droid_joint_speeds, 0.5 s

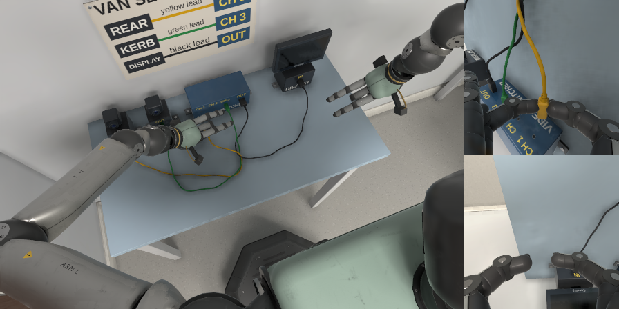R joints 115 69 -117 130 -74 -8 58, 461 -323 145, 26 0 -97, -2 100 0, 21, tips 0 -20 129, 23 102 129, 0 18 131, -23 102 129. L joints 77 54 -105 101 -26 8 50, 567 122 39, 25 -66 -71, -1 73 -69, 6, tips 0 15 128, 23 -84 143, 0 -10 131, -23 -76 146. Torso joints 720. Base. Camera 138 181 824, 39 -12 -91, -35 -94 -3

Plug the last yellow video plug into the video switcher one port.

[0.00, 0.00, 0.00, -0.01, 0.00, 0.00, 0.00, 0.84, 0.000, 0.000, 0.000, 0.000, 0.000, 0.000, 0.000, 0.000, 0.000, 0.000, 0.000, 0.000, 0.01, -0.10, 0.02, -0.14, -0.03, 0.07, 0.00, 1.00, 0.000, 0.000, 0.000, 0.000, 0.000, 0.000, 0.000, -0.002, 0.001, 0.000, 0.000, 0.000, 0.000, 0.000, 0.000, 0.000]
